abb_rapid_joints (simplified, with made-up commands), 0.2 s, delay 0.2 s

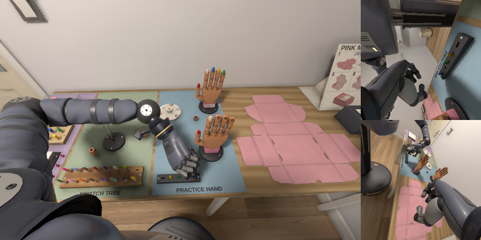R joints 116 78 -99 87 131 -95 -69, 440 -410 276, 0 0 -100, 8 100 0, 14, tips 17 26 106, 17 67 108, 7 44 74, -10 40 66, -21 39 59. L joints 62 57 -81 126 122 -51 -130, 329 43 95, 27 -72 -64, 93 36 -2, 7, tips 17 -31 106, 18 -63 108, 7 -43 74, -10 -40 66, -21 -39 60. Torso joints 646. Base. Head 19 50. Camera 123 25 551, 61 21 -77, 32 -95 0
T_ROB_R: MoveAbsJ [116.5,78.0,-99.4,87.0,130.7,-95.0,-68.9], v10, fine, tool0;
T_ROB_R: g_MoveTo 14.1;
T_ROB_R: Set_thumb [17.0,26.4,106.2];
T_ROB_R: Set_index [17.2,67.3,107.8];
T_ROB_R: Set_middle [6.5,43.8,74.4];
T_ROB_R: Set_ring [-9.7,40.0,65.7];
T_ROB_R: Set_little [-21.4,38.8,59.3];
T_ROB_L: MoveAbsJ [62.1,57.2,-81.3,125.6,122.3,-50.8,-130.1], v10, fine, tool0;
T_ROB_L: g_MoveTo 6.8;
T_ROB_L: Set_thumb [17.4,-31.2,106.0];
T_ROB_L: Set_index [17.9,-62.7,108.1];
T_ROB_L: Set_middle [6.6,-43.3,74.1];
T_ROB_L: Set_ring [-9.5,-40.1,65.8];
T_ROB_L: Set_little [-21.4,-39.1,59.6];
Set_torso [646.0];
Set_base [0.0,0.0,0.0];
Set_head [18.9,50.0];

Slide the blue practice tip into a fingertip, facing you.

T_ROB_R: MoveAbsJ [116.5,78.0,-99.4,87.1,130.7,-95.0,-69.0], v10, fine, tool0;
T_ROB_R: Set_thumb [16.7,26.5,106.1];
T_ROB_R: Set_index [17.1,67.3,107.9];
T_ROB_R: Set_middle [6.5,43.9,73.7];
T_ROB_R: Set_little [-21.2,38.7,59.2];
T_ROB_L: MoveAbsJ [55.9,55.0,-83.7,124.2,116.6,-46.1,-134.0], v150, fine, tool0;
T_ROB_L: g_MoveTo 7.1;
T_ROB_L: Set_index [17.9,-62.7,108.0];
T_ROB_L: Set_middle [6.6,-43.3,74.3];
T_ROB_L: Set_little [-21.2,-39.2,59.8];
Set_base [-0.1,0.0,0.0];
Set_head [18.8,50.0];
